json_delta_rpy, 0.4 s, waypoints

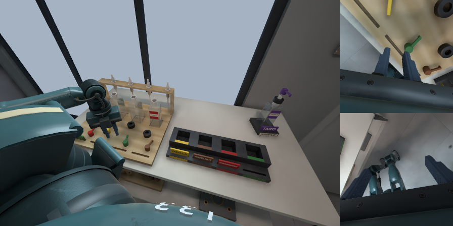R 339 -351 1151, 0 0 -100, -34 -94 0, 110. L 223 476 905, 0 -1 -100, 89 -45 1, 26. Base. Head 39 40. Camera 95 54 1333, 59 48 -65, 64 -77 0

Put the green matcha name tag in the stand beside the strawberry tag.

{"right": {"position": {"x": 0.1, "y": 0.1, "z": 0.3}}, "left": {"position": {"x": -52.8, "y": 104.8, "z": 0.9}, "rotation": {"roll": 0.5, "pitch": 0.3, "yaw": 33.1}}}
